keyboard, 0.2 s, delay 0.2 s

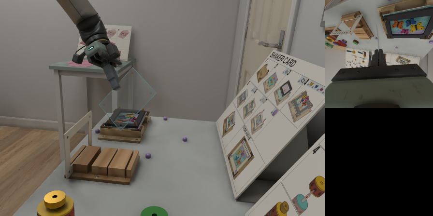R -122 187 737, 45 74 -50, 37 36 86, 0. Base. Camera 342, 2 32 95, 100 -5 0

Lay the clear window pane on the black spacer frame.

> a2 f5 w7 k7 q5 x1
